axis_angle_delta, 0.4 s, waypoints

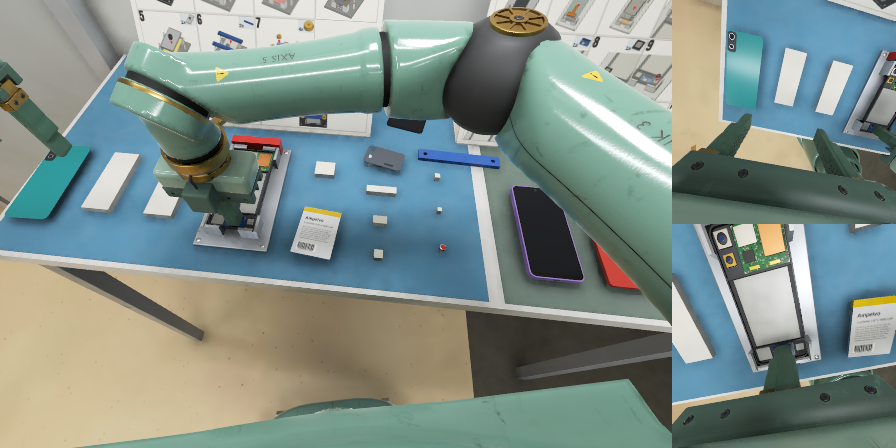R 439 119 861, 0 0 -100, -21 -98 0, 0. L 503 351 973, 0 0 -100, -21 -98 0, 86. Base. Camera 175 -7 1259, 51 -5 -86, -11 -99 0

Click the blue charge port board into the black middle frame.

right position: -0.1 0.4 -0.1; rotation: -0.63 0.78 0.00 0.2; gripper: 0.0
left position: 0.0 0.0 0.0
base: 0.0 0.0 0.0
